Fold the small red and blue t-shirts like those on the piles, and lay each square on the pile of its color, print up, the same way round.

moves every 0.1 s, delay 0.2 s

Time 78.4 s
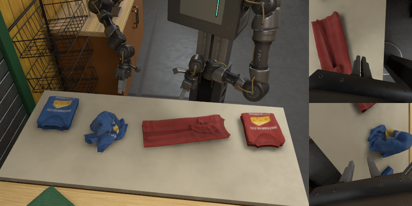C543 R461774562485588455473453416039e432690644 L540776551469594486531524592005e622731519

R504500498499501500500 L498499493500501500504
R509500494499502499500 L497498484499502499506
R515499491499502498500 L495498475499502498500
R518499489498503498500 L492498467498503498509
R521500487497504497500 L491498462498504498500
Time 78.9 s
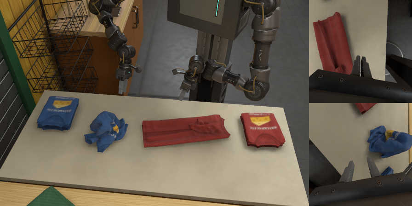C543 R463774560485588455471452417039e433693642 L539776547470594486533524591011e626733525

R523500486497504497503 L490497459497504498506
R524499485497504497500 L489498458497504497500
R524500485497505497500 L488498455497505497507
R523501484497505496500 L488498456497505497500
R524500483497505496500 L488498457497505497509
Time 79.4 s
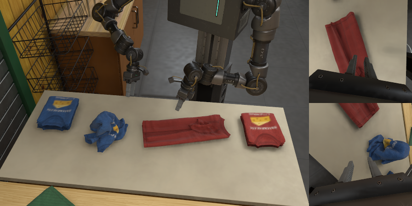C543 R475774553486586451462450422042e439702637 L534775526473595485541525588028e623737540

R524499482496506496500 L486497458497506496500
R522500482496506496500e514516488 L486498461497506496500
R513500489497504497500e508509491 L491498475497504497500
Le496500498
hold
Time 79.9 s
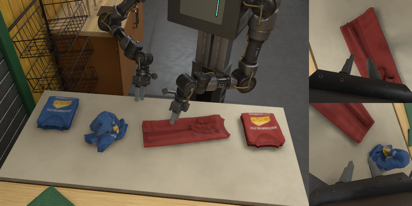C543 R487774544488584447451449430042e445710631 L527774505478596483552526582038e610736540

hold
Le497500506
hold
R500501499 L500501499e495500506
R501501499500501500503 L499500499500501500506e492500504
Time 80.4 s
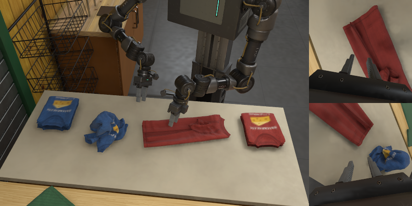C543 R487774544488584447450448430042e445710631 L527774504479596482552527581038e609737542

R506500493500505497500 L495500493499505499500e487498499
R511500486501509494500 L491500485498509497500e483495491
R511501484503511493500 L488500484499512497500e482495491
R508502486505511494500e533527487 L489501489499512497500e484496495
R505503490506511494500 L490501494499512498500
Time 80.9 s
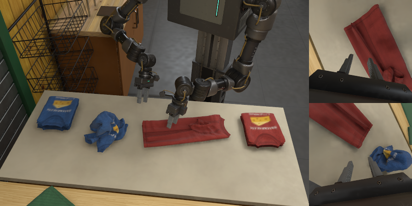C543 R490774540488585448441452435045e450715626 L524774500479596482560527575044e602735540

R503503492507512494500 L489501497499512498500
R503503494507511494500e550527473 L489501497500511498500
R503503495506508495500e526511470 L491501498500508499500
R504501491504506496500e496493463 L492501498500507499500
R506500489503505496500e464472453 L492502498500506499500
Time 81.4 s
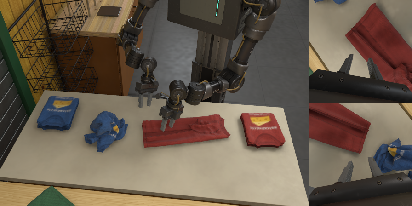C543 R493775535489591460424466444045e472729616 L519774497480597486576524560044e595733537

R500503496505507496500e451459450 L491502499500507499500
R496506499508510495500e466464456 L488503499499510499500
R498506495509512494500e485474463 L485504499499512498500
R502505492508513493500e494480467 L485504499500513498500
R503505492508513492500e497484472 L485505499500513498500
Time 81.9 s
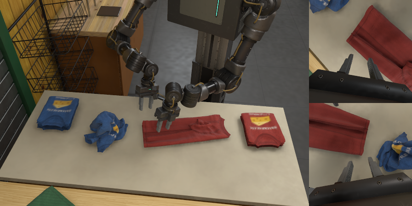C543 R493776531491595470414478454045e456714593 L513776496480597489585523548044e590730533

R503505493508512492500e499487477 L485506499499513498500
R504505492508512492500e501487479 L485506500499513498500
R504506493508513493500e501488480 L487507500500513498500
R504507493507512494500e502489482 L489508500501512498500
R504510494506509496500e503491484 L491510499502510495500
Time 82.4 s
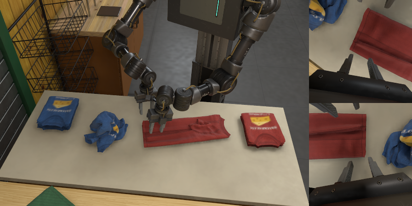C543 R495779527500599486404496474045e456706581 L505779496482598492595519526044e583725527

R503513494505506498500e505492484 L492513499504507492500
R502517496504503500500e507494485 L495517500505503491500
R501518497502501502500e507496487 L497518500505501491500
R501515498501500502500 L498515500503500493500
R501509499501500502500 L499509500502500495500
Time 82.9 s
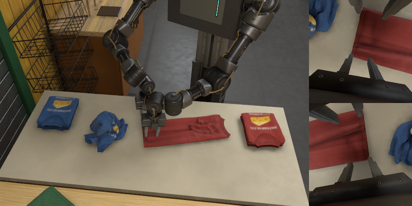C543 R497787524503600496401502486045e459702573 L501787496493600501599506514044e572716519

hold
hold
R499500500
L501500500
R500500500
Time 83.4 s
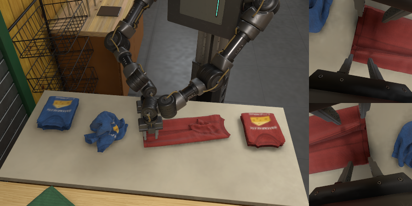C543 R497790524500600497401500486045e461703571 L501790496500600504599500513044e568713518

L500501500
R501502500 L500503500
R501506500 L501505500
R501509500 L502508500
R501510499 L502511500
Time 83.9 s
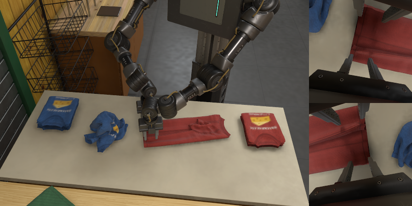C543 R497791524500600497401500486045e461704571 L501791496500600504599500513044e568713518

R501510499 L501511500
R502510499 L501509500
R502507500500500499497 L501507499
R501504500 L501504499
hold
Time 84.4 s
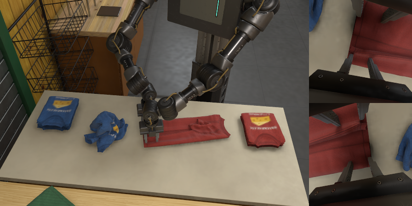C543 R498796523500600497401500486045e463705572 L502796495500600504599500513044e567711517

hold
L500500500
R500500500
hold
R500500500500500500503
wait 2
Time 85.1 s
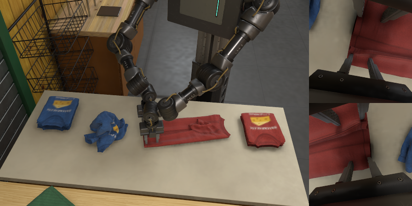C543 R498797523501600497401501486042e463706572 L502797495500600504599500513044e567711517

R500501500500500500497 L500501500
R500502500 L500503500
R500502500 L500503500
R500502500 L500503501
R501502500 L500504501
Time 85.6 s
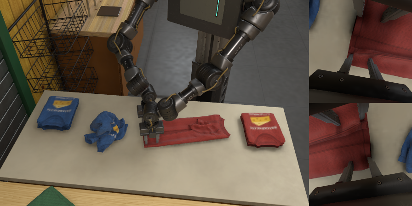C543 R498797523501600497401501486042e463706572 L502798495500600504599500513044e566711517

R501502500 L500503500
R500503500
hold
R500502500500500500503 L501503500
L501504500
R500503500
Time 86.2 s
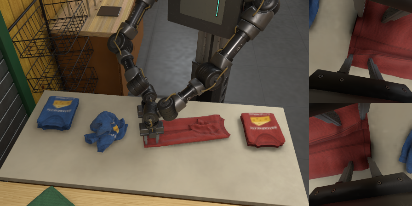C543 R498797523501600497401500486042e464706572 L502798495499600503599500513044e566711517

R499503500500501499497
L500503500
hold
R499503500500500500509
hold
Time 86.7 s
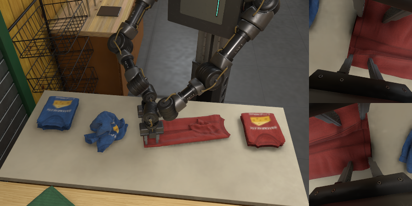C543 R498797523501600496401500487042e464706572 L501798495499600503599500513044e566710517

hold
hold
hold
R499503500500500499493 L501503500500500500494
hold
L500504500
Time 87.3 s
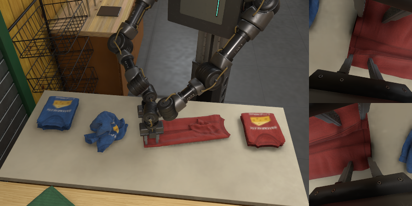C543 R498797523500600496401500487044e464706572 L501798495499600503599500513044e566711517

hold
R500503500500500500495 L501503501500500500494
hold
L501504500
hold
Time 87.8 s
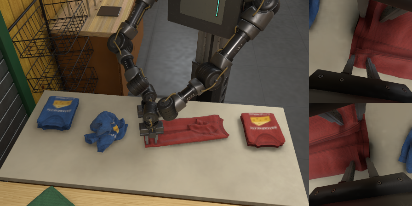C543 R498798523500600496401499487032e464706572 L501798495499600503599501513032e566711517

R500503500500500499494 L501504500501500499494
hold
L501503501
L501503501500500500500
R500503500501500499494 L501504500500500500494
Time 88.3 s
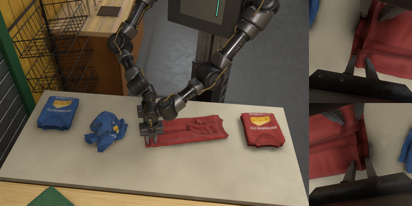C543 R498797523500600496401500486027e463706572 L501798495500600503599500513027e565710517

hold
hold
hold
R501503500500501500494 L502503500500500500494
hold
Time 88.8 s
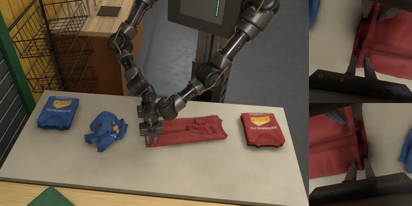C543 R498797523501600497401500486021e464706572 L501798495499600503599500513021e566710517

L501504501
R500503500
R500503500500500499494 L501504500501500499494
hold
R500503500500500499497 L501504501501500500496
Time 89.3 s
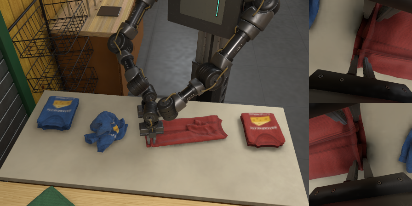C543 R498797523500600496401500487010e464706572 L501798495499600503599500513012e565710517

L502503500500500500500
R500503500500500500500
L502504501
hold
hold
